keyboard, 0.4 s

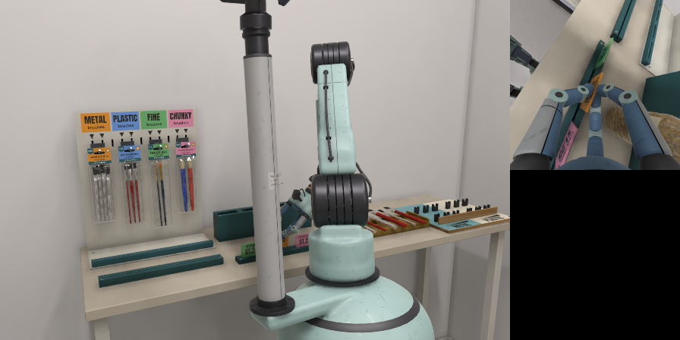R 68 447 1202, -66 71 -24, -40 -6 92, 0, tips 0 -10 146, 6 4 146, -5 4 145. Base. Camera 1410, 0 20 98, 100 1 0

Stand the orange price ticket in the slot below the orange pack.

> a41 r41 s18 l1 z10
